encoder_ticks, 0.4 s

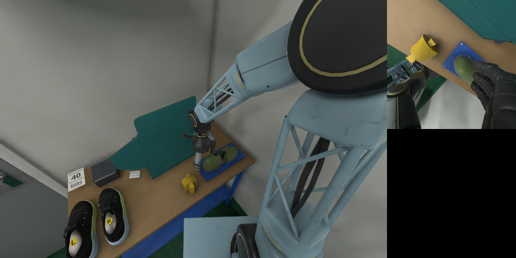R joints -2 10 22 134 -10 40 55, 456 141 163, -2 -7 -100, 91 -41 1, 103, tips 0 -64 176, 30 62 178, 0 62 178, -30 62 178. Torso joints 517. Base. Camera 21 201 811, 71 -2 -71, -2 -100 0
2031,2160,2293,3573,1931,2503,2678,103,0,-64,176,30,62,178,0,62,178,-30,62,178,517,0,0,2048

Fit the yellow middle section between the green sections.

1939,2170,2266,3584,1982,2515,3076,103,0,-64,176,30,62,178,0,62,178,-30,62,178,517,0,0,2048
